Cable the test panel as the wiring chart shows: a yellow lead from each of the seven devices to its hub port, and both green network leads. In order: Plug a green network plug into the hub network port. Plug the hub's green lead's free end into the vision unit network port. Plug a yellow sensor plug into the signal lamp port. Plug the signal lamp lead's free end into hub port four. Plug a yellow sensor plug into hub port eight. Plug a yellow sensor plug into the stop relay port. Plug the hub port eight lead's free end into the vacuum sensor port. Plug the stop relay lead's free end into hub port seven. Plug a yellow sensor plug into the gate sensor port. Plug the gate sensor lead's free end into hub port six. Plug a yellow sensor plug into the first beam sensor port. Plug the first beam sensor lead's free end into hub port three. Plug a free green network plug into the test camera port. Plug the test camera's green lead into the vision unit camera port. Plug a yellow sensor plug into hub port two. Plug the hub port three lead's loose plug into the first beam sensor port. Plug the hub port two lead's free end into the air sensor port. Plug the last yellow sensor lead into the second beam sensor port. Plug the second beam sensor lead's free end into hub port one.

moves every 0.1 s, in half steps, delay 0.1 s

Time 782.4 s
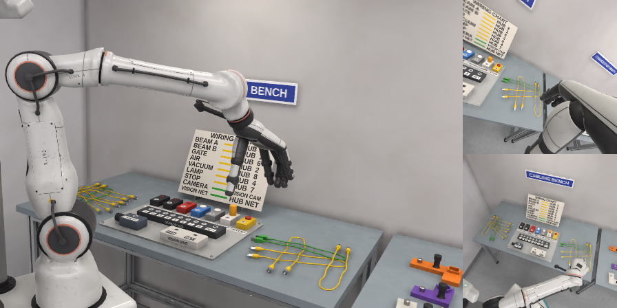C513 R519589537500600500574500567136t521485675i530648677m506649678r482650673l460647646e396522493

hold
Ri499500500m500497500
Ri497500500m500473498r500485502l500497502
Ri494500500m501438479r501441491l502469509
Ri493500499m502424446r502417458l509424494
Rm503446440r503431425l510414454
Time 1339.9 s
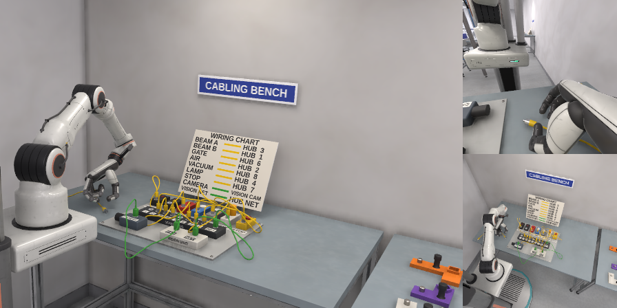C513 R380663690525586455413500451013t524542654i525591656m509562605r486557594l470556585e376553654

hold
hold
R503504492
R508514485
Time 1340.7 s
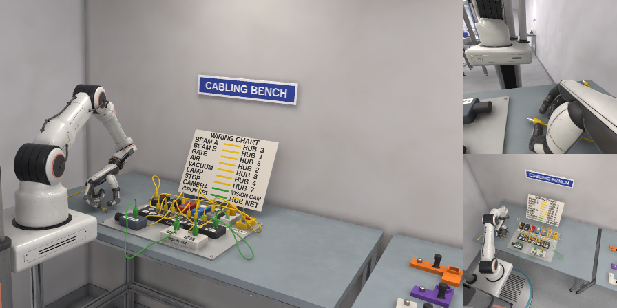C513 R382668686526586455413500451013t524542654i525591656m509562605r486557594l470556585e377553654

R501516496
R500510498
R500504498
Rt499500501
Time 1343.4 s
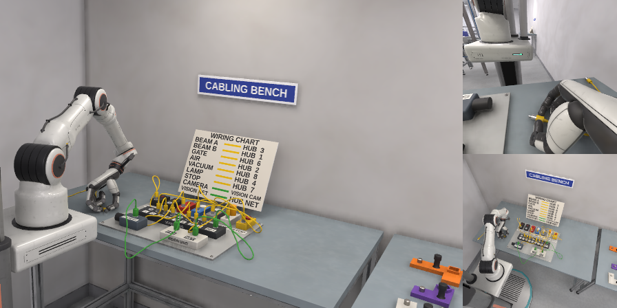C513 R382672685526586455413500450000t526550653i526580656m509562592r486558582l470558574e377555655

R501466496t501516493i503485492m500501497r500501497l500501498
R500452498501500504500t501511496i502489495m500501496r500501497l500501497
R500442500504502511500t501509497i502490496r499502498
R500438502509506520500t501510496i502489495m500500499
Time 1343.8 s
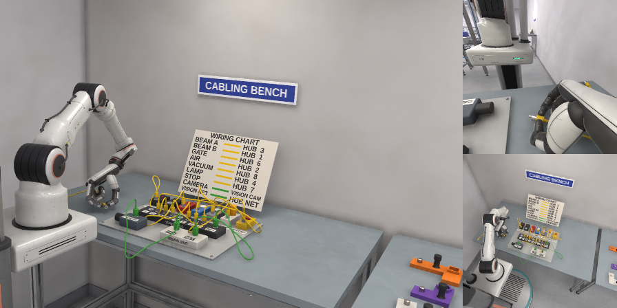C513 R382665685525586456413500450000t525551654i526581656m509564589r486560579l469559572e377550653

R502436502512508528500t502513494i503487493m500500501l500500501
R503440505517512539500t502516492i503485491
R503448507522516546500t502518491i503483490
R505454507527518548500t502520490i503481489
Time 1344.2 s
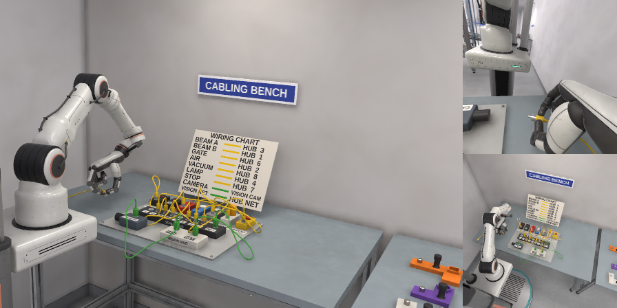C513 R381653687505593465412487454000t525550654i527580656m509564588r485561579l468560572e381542646

R507456507529520547500t503522489i504479488
R509456507532522545500
R511456508532522543500t503523488
R513458508534524541500
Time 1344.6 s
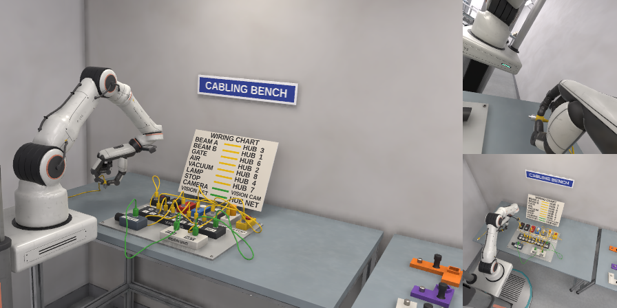C513 R380643690469594489414467461000t525550654i528580656m509564589r485561579l468560572e390535637

R513460508537528540500
R517458509537530536500
R519458509538532532500
R523460509538536528500
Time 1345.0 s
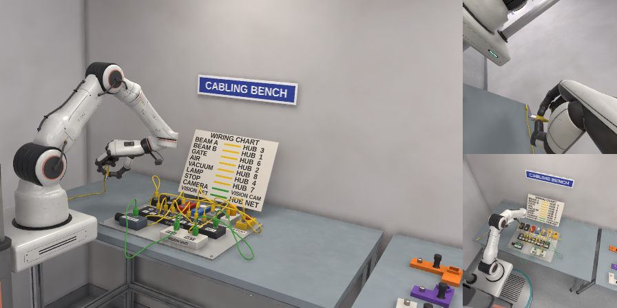C513 R382633694445581521418454466000t525551654i528580656m509564589r485561579l468560572e397531629

R525464508539538526500
R529464508539540524500
R531466511538542520500
R531470509534544515500
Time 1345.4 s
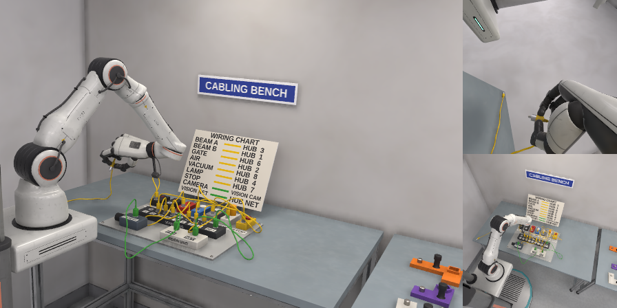C513 R387624699443559558419447475000t525551654i528580656m509564589r485561579l468560572e402527620

R533472509532548513500t504523487
R537474508531550511500
R539476508529552506500t504521489i502481489
R539480508524552503500t504524487i503479487
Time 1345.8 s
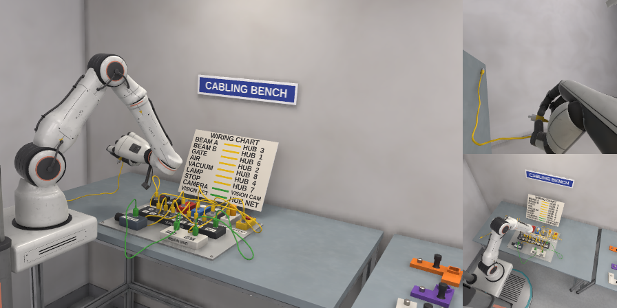C513 R396616702465536586418444490000t525551654i528580656m509564589r485561579l468560572e403524613

R539482508520554501500t504521489i502481489
R541486508516552500500i503482490l501500500
R541490508512552498500
R540492506508552497500t504524487i505480488
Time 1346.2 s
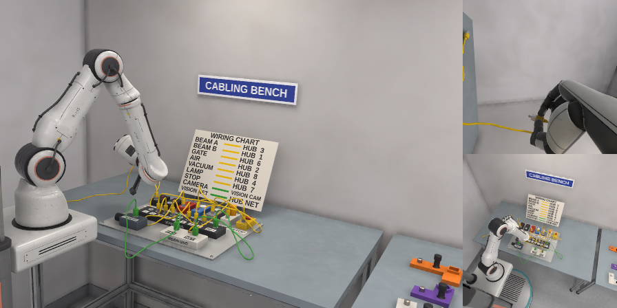C513 R407612705501522598420442514000t526551654i526580656m509564589r485561579l468560572e400520609

R538494504507550497500
R538498504503548496500
R536500505499546496500
R536502503495544495500
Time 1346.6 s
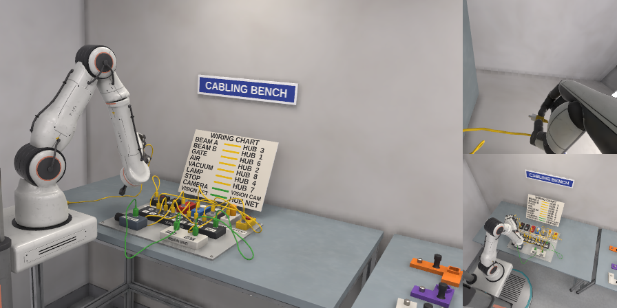C513 R418611707538517591429443541000t526551654i526580656m509564589r485561579l468560572e395517609

R536504503490544497500
R536508503488544498500
R536510501486544498500
R536512499484544500500
